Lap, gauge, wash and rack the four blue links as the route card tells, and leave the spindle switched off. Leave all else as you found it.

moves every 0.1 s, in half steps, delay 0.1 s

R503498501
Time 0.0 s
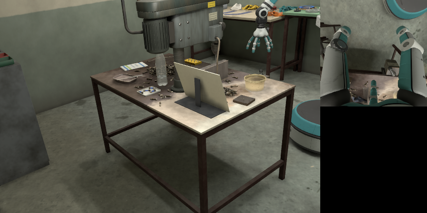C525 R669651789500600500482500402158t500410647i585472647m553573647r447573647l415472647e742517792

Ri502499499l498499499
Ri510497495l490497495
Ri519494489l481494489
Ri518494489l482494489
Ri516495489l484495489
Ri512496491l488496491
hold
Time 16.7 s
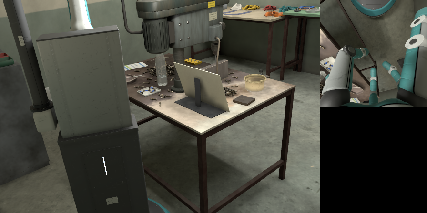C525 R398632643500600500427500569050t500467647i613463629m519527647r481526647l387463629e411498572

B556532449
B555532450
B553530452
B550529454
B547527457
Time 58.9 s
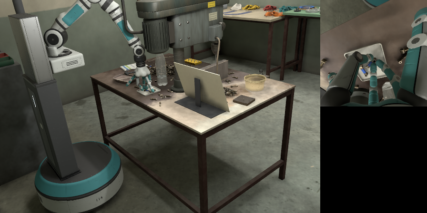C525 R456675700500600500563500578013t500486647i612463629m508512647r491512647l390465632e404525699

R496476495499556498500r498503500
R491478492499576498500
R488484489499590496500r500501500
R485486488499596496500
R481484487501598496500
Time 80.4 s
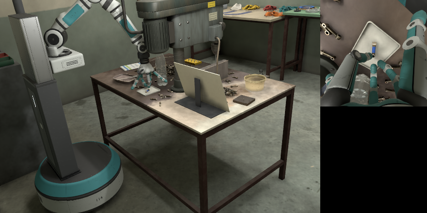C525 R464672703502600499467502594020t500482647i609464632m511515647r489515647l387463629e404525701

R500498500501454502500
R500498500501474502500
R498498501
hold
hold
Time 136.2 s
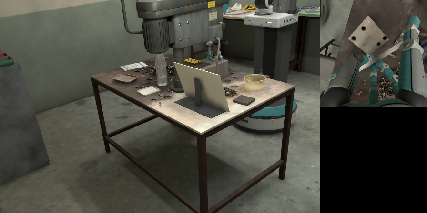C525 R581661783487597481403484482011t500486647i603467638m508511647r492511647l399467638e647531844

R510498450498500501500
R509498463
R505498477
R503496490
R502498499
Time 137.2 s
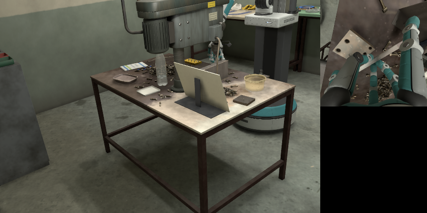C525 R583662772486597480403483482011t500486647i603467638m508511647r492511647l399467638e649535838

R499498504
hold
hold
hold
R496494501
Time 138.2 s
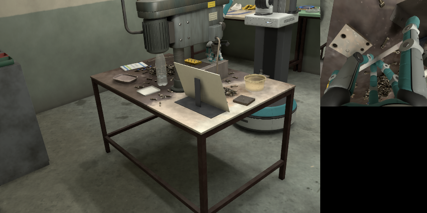C525 R579660772487597480403483483011t500486647i603467638m508511647r492511647l399467638e647536839

R488506502500500500500
R494518502
R499520503
R501514504
R501496502
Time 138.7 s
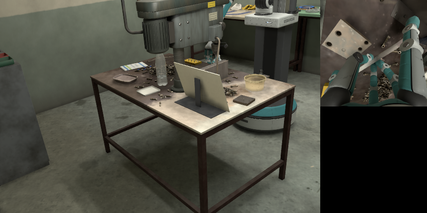C525 R577664772487597480403483482011t500486647i603467638m508510647r493511647l399467638e645540838

R501480502
R500474500
R500478500
R501494502
R501512504
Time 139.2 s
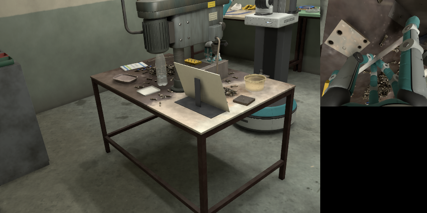C525 R577660771487597480403483483011t500486647i603467638m508510647r493511647l399467638e646538839

R501522504
R499520504m498497498r500496498
R499504504
R501488502
R502476499
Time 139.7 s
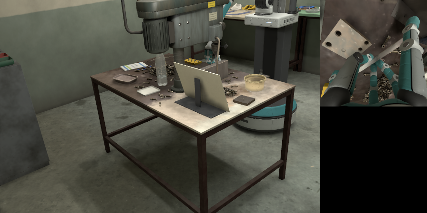C525 R577663772487597480403483482011t500485647i603467638m508510647r493511647l399467638e645540838

R503472501
R510480503
R517494507
R519500506
R516502505
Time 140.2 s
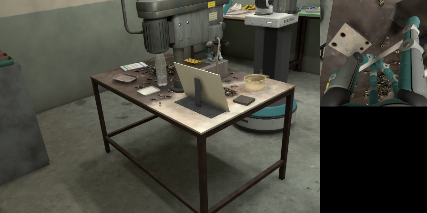C525 R579660772487597480403483483011t500485647i603467638m508510647r492510647l399467638e647536839

hold
R503500503
hold
hold
R498498513
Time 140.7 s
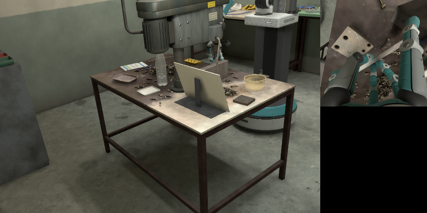C525 R581660772487597480403483483011t500485647i603467638m507510647r492510647l399467638e648535839

R496498525
R493496541
R491496554
R493498555
R502500544502498499500
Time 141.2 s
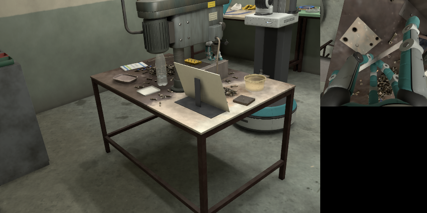C525 R579660782487597480403483483011t500485647i603467638m507510647r492510647l399467638e647532843

R522502507504494499500
R543506473506492498500
R564508445508490497500
R573508429509486497500
R577510421509486497500
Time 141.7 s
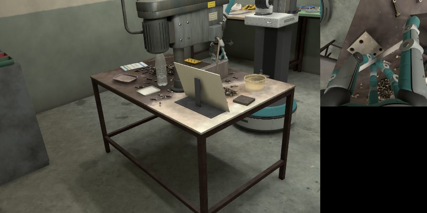C525 R590662777490598484404486475011t500485647i603467638m507510647r492510647l399467638e650531840

R577508421508486497500
R577506421508482497500
R574504420509478497500
R568506415511476496500
R563508413511476494500
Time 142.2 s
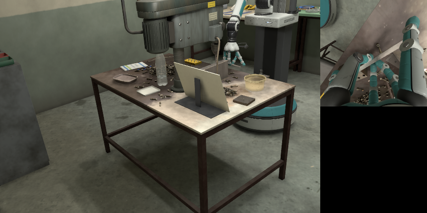C525 R611664754494600492410491457011t500485647i603467638m507510647r492510647l399467638e659538827

R566512414509480495500
R567512416507484496500t500506497r500497499
R565512419505486496500
R560512427503490497500
R545508447501494497500
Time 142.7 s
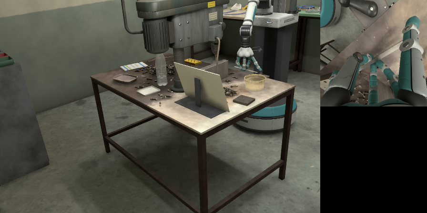C525 R629668730499600500418499442011t500486647i603467638m507510647r492510647l399467638e667556814

R527502468499496498500
R512500485
hold
hold
hold
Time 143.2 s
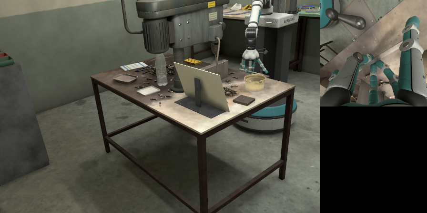C525 R634670724500600500420500440011t500486647i603467638m507510647r492511647l399467638e670565810

hold
R501508502
R501518502
R501528502
R499532503
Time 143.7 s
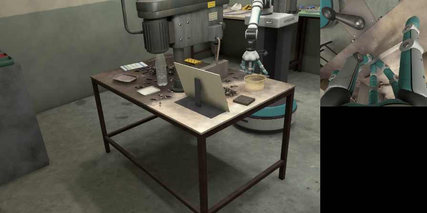C525 R634673723500600500420500440011t500486647i603467638m507510647r492511647l399467638e670567809

R499528503
R501516502
R501508504
R501502504t500504498i503499498m500498499r501498499
Rt500501500i501500499m500499500r500499500
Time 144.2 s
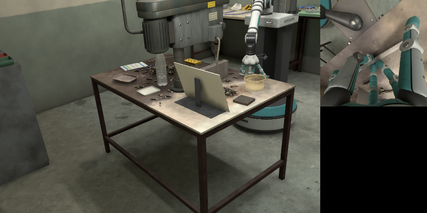C525 R634678723500600500420500440011t500486647i603467638m507510647r492511647l399467638e670572809

Rt500499500i501500500m501500500r499500500
Rr499501500
Rt500499500m501501500
Rt500498500i500499500r499501500
Rt500496500i498500502m502503500r497503500
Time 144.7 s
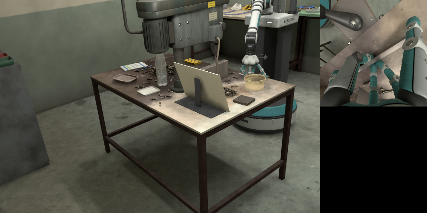C525 R634678723500600500420500440013t500485647i603467638m508511647r491512647l399467638e670572809

Rt500493500i503499498m505506500r495506500l496499498
Rt500493500i507498495m505507500r495506500l494498496
Rt500494500m505506500r496506500l491497494
Ri505498495m503504500l493498494
Rt500499500i506498495m501501500r500501500l494498495
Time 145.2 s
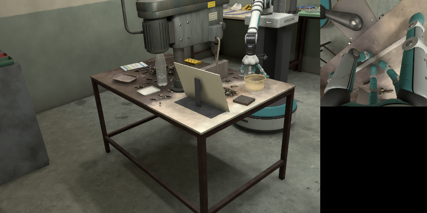C525 R634679723500600500420500440028t500478646i607465634m513517646r487517646l391465633e670572809

Rt500502499m499499499r501499499l498499498
Rt500504499i502499498m498497499r502497499l503501503
Ri499500500l505502505
Ri498501502l506502505
Rt500502499m499498499r502498499l502501502
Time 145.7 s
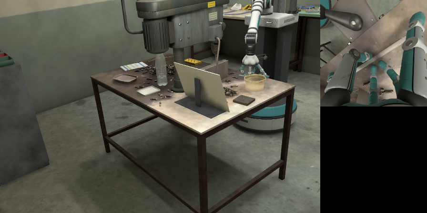C525 R634679723500600500420500440023t500481645i607465635m512516645r488516645l391465633e670572809

Rt500499501i507498494m500501501r500501501l495498495
Rt500501500i506498495m499499500r501499500l493498494
Rt500505497i501499499m497496498r503496498l497499498
Rt500499501i502499498m501501501r499501501l496499496
Rt500501500i501500499m499499500r501499500l499499498
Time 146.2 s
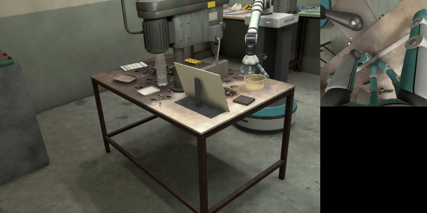C525 R634679723500600500420500440017t500484644i611464631m510514645r490514645l390464632e670572809

Rt500496503i502499498m502503502r498503502l497499497
R501496502
R501488502t500498501i502499498
R500478506
R493466517500496500500
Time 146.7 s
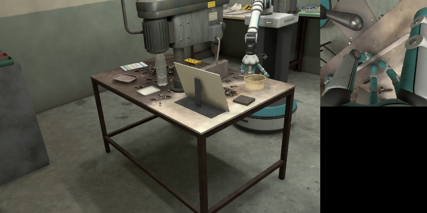C525 R634677723500600500420500440024t500480647i613463629m512516646r488516646l387463629e670572809

R486458532500494500500t500501500m499499500r501499500
R473462558500490500500t500503499i499500500m499498499r501498499l501500501
R462472581500484500500t500501500i500501500m499499500r501499500l500500501
R456478593500482500500t500502499m499498499r501498499
R453480598500482500500t500505498i497501503m497496498r503496498l504501503
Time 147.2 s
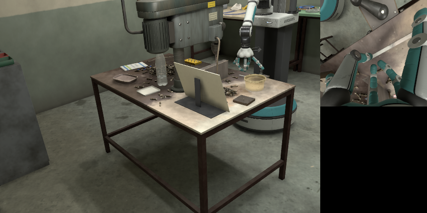C525 R627669738500600500426500432021t500482646i612464630m511515646r489515646l387463629e667554814

R452482601500480500500t500500501i500499500m500500501r500500501l501500500
R452482601500480500500t500498501m501501501r499501501l498499498
R451482599502480499500l496499496
R451484597502480499500i501500499
R448488596501482502500l497499497
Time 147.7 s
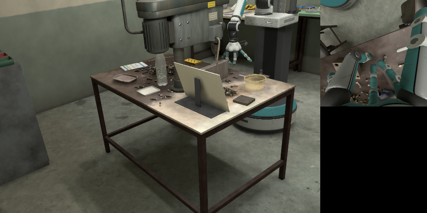C525 R614665765500600500440500420020t500482646i612463630m511515646r489515646l390464632e660537827

R444492597501482502500
R442494596502482499500
R441494594502482499500
R441494594500482500500
R441494594501482502500
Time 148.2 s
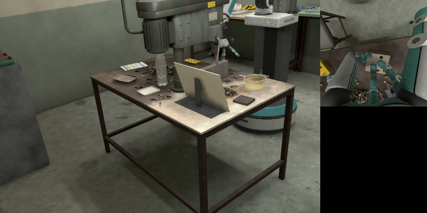C525 R598663791500600500456500410021t500482646i613463629m511515647r489515647l389464631e652530840

R441494594501482502500
R441494594500482500500
R441492594500480500500
R441490594503476501500
R441490594503476501500
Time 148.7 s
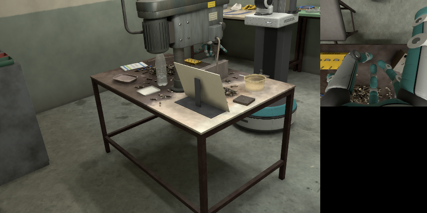C525 R583662814500600499471499404021t500482646i613463629m511515647r489515647l389464631e644527853

R440490592503476501500
R440490592503476501500
R441490594501476502500
R441492594501478502500
R443494593502478499500
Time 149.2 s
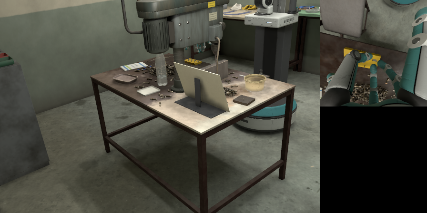C525 R564659842499600500496500400021t500481646i613463629m511515647r489515647l389464631e637528865

R442496591502480499500
R440496592501482502500
R443498593500482500500
R443498593500482500500
R442500591500482500500
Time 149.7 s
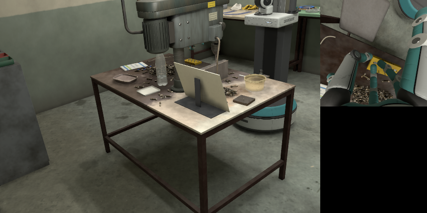C525 R547659868500600500515500401021t500481646i613463629m511515647r489515647l389464631e629534878

R442498591500482500500
R444498589501484502500
R449498581501486502500
R464498561500488500500
R479498537500492500500
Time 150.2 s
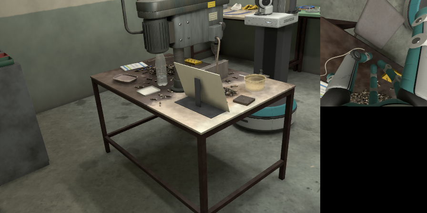C525 R532659891500600500531500405021t500481646i613463629m511515647r489515647l389464631e622547890

R491498518
hold
R502498499501500502500
hold
hold
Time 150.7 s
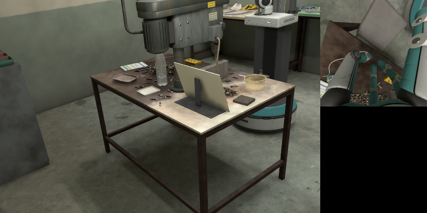C525 R530659895500600500533500406021t500481646i613463629m511515647r489515647l389464631e621550892

hold
hold
R504496499
R505496496
hold
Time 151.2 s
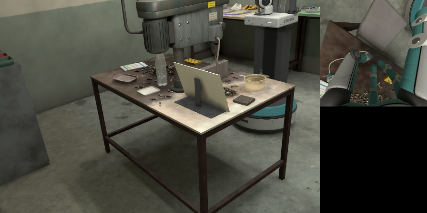C525 R530659895500600500533500406021t500481646i613463629m511515647r489515647l389464631e621550892

hold
hold
B501500500
B505501500
B512502500
